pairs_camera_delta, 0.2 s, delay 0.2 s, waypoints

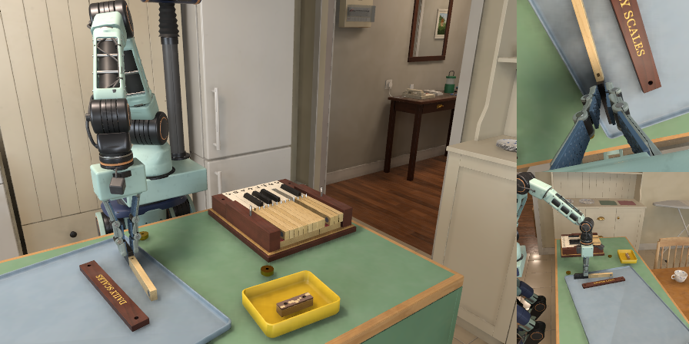R -282 156 857, 1 94 33, -84 19 -51, 11. Base. Camera 472, 0 -95 -32

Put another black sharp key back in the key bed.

position x=+1 y=-23 z=-7 rotation rx=-0.3 ry=-0.5 rz=-0.1 grip=-11 | base forward=+0 left=-1 turn_left=+0.0
